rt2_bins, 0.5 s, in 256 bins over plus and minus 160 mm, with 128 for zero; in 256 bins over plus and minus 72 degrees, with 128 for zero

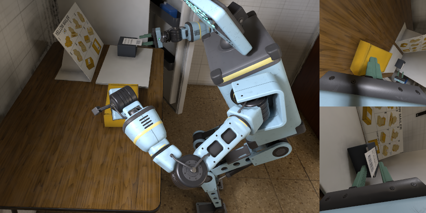R 521 -511 847, 97 4 -24, 24 -1 97, 36. L 591 165 885, 28 -61 -74, 22 -71 67, 0. Base. Camera 447 940 1577, -4 -76 -65, -100 -2 8

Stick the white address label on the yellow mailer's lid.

0 128 128 128 128 128 128 255 128 128 128 128 128 128 255 128 128 128
